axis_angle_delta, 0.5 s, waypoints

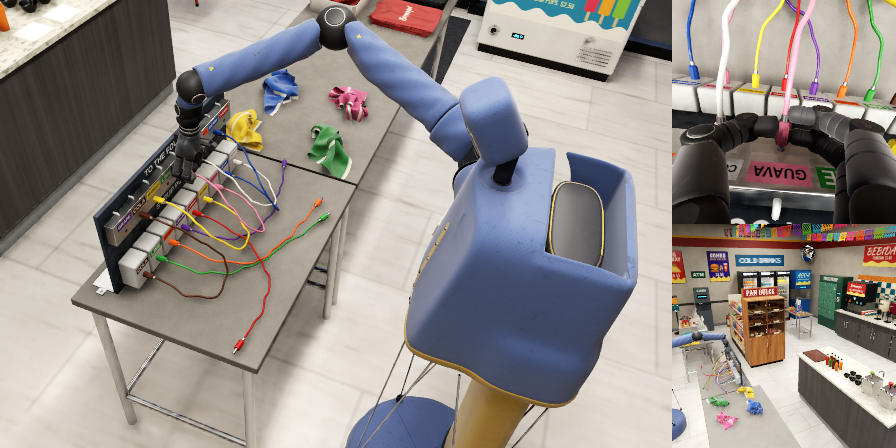R 950 -240 227, 7 0 -100, -2 100 0, 8, tips 0 -16 157, 15 13 159, -15 16 160. Base. Camera 150 1082 1547, 16 -69 -71, -95 -30 8

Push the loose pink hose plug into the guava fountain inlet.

position: 1.5 -0.1 0.0; rotation: 0.21 -0.98 0.01 0.9; gripper: 0.0; thumb: 0.0 2.2 -1.6; index: 0.0 -1.8 -1.0; middle: 0.0 -2.2 -1.2
base: 0.0 0.0 0.0
